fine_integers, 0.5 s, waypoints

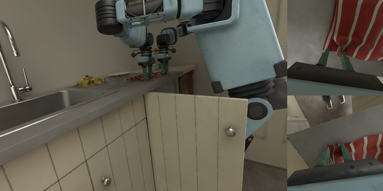R 382 -122 933, 3 -1 -100, 9 100 0, 36. L 397 86 931, 5 0 -100, -9 -100 0, 37. Base. Camera -70 836 1064, 54 -80 -26, -84 -53 -12
38161,-12244,93328,1393,31105,-63,3644,39675,8551,93119,31374,-1366,851,3710,0,0,0

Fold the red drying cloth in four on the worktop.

38154,-12849,93284,1392,31117,-59,4443,39808,9185,93115,31373,-1353,839,4410,6,0,0
